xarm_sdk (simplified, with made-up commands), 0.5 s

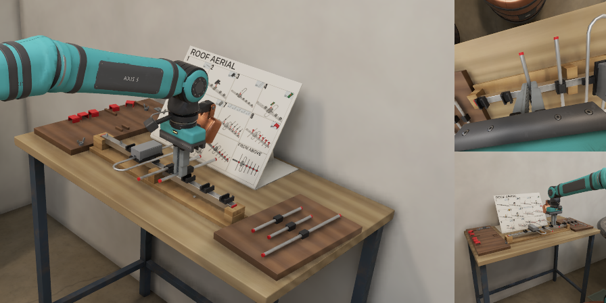R 498 355 86, 0 0 -100, -59 80 0, 6. Camera 337 -895 731, 19 89 -42, 98 -18 8
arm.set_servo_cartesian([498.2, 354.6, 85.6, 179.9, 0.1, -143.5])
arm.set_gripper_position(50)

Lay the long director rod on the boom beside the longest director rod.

arm.set_servo_cartesian([499.0, 355.3, 80.3, 179.9, 0.0, -143.0])
arm.set_gripper_position(4)
